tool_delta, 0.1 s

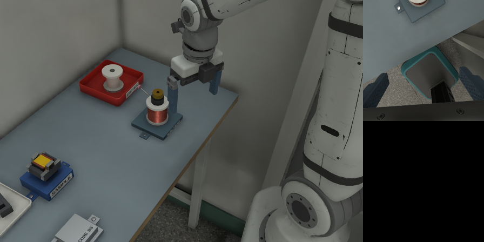R 62 616 711, 0 100 0, 81 0 59, 110. Base. Camera 821, 4 70 72, 100 -5 0

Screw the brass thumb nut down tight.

done
